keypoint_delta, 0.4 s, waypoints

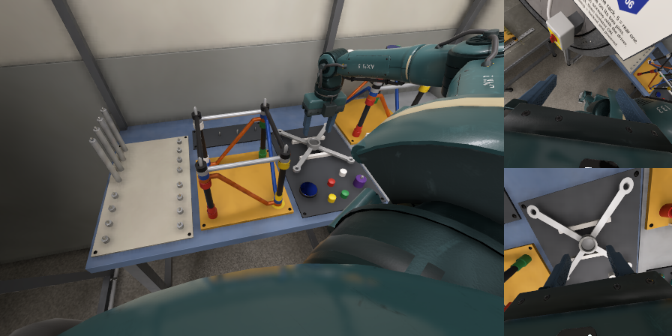R 206 471 587, 0 100 -1, 98 0 21, 66. L -292 30 -236, -35 84 41, 68 -8 73, 110. Base. Head -42 48. Camera 555, 0 74 67, 100 0 0

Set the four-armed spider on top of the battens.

R502550499497499502498501500 L500500500 B500500500 E501500
